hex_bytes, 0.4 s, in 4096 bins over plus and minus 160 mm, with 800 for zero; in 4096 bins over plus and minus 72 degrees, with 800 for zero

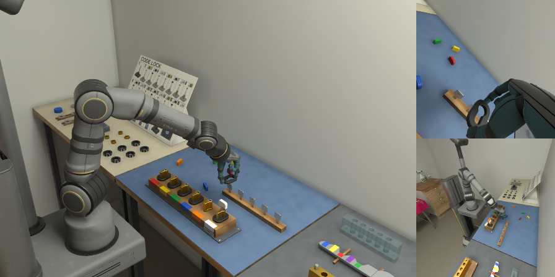R 69 705 1079, 0 100 0, 76 0 65, 30, tips 13 11 104, 12 70 105, 5 37 53. Base. Camera 823, 0 47 88, 100 -1 0

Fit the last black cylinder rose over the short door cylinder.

8057BF7E37FA800800D01800800800800800800800800800431800800
